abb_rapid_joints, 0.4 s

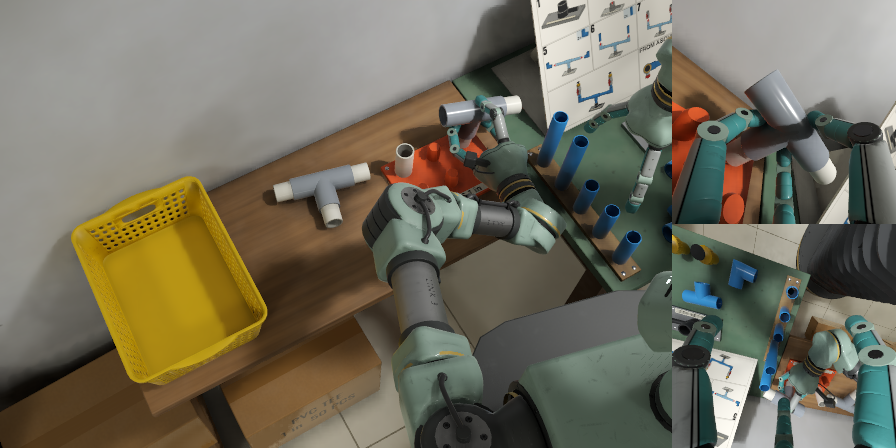R joints 101 46 -82 121 -118 124 124, 402 -200 240, 0 0 -100, 0 100 0, 142, tips 0 -82 147, 71 41 147, -71 41 147. L joints 74 -4 -122 83 33 -117 -29, 633 -55 85, 100 6 -6, 7 -19 98, 45, tips 0 38 147, 30 -12 146, -18 -10 143. Torso joints 341. Base. Camera -80 363 1223, 45 -10 -89, -27 -96 -3
T_ROB_R: MoveAbsJ [101.4,45.9,-81.6,121.4,-117.8,124.1,124.3], vmax, fine, tool0;
T_ROB_R: g_MoveTo 142.1;
T_ROB_R: Set_thumb [0.0,-81.8,146.7];
T_ROB_R: Set_index [70.7,40.8,146.7];
T_ROB_R: Set_middle [-70.7,40.8,146.7];
T_ROB_L: MoveAbsJ [74.4,-3.7,-121.8,82.9,32.6,-117.5,-29.4], vmax, fine, tool0;
T_ROB_L: g_MoveTo 44.7;
T_ROB_L: Set_thumb [0.0,37.7,146.9];
T_ROB_L: Set_index [30.4,-12.2,146.2];
T_ROB_L: Set_middle [-17.7,-10.4,142.5];
Set_torso [340.9];
Set_base [0.0,0.0,0.0];

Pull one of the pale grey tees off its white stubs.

T_ROB_R: MoveAbsJ [101.3,46.2,-81.7,121.4,-117.8,123.9,124.0], vmax, fine, tool0;
T_ROB_L: MoveAbsJ [76.6,-7.1,-120.6,80.9,35.9,-116.9,-35.4], vmax, fine, tool0;
T_ROB_L: g_MoveTo 30.8;
T_ROB_L: Set_thumb [0.0,6.1,133.8];
T_ROB_L: Set_index [-8.4,5.2,124.3];
T_ROB_L: Set_middle [7.3,4.2,127.1];
Set_base [-0.2,0.6,0.1];
